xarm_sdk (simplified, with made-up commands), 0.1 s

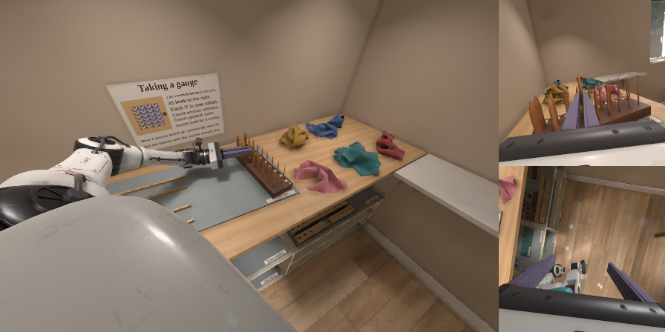R 274 -280 331, 15 4 -99, -29 -95 -8, 128. L 565 460 120, 84 -55 0, -55 -84 0, 8. Base. Head 42 41. Camera 132 57 546, 56 51 -66, 67 -74 0
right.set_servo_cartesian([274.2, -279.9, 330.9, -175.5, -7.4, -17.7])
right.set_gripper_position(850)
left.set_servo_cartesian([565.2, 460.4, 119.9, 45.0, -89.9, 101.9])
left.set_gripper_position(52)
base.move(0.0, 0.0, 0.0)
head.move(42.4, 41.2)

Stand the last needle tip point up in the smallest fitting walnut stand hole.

right.set_servo_cartesian([274.6, -280.1, 331.0, -175.5, -7.4, -17.7])
left.set_servo_cartesian([565.2, 460.4, 110.9, -63.2, -89.6, 210.1])
left.set_gripper_position(0)
head.move(42.3, 41.2)
